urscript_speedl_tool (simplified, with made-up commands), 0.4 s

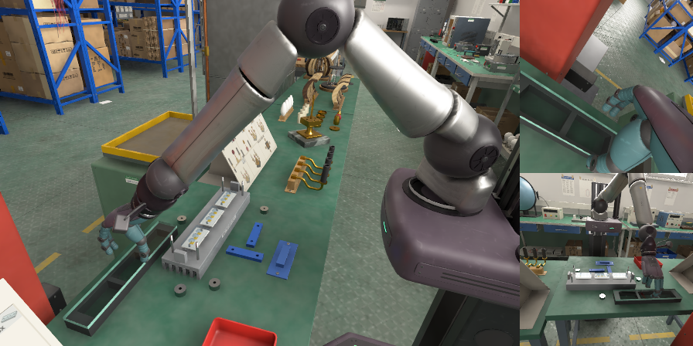R -267 491 500, -2 100 1, -95 -2 31, 68, tips 15 5 125, 24 88 125, 7 88 126, -10 40 66, -21 39 60. Base. Camera 1376, 2 49 87, 100 -4 0

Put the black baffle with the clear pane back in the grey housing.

speedl(in_tool([0.000, -0.001, 0.002, 0.00, 0.00, 0.00]), a=5)
rq_move(75)
set_thumb([0.000, 0.000, 0.000])
set_index([0.000, 0.000, 0.000])
set_middle([0.000, 0.000, 0.000])
set_ring([0.000, 0.000, 0.000])
set_little([0.000, 0.000, 0.000])
set_base([0.000, 0.000, 0.000])
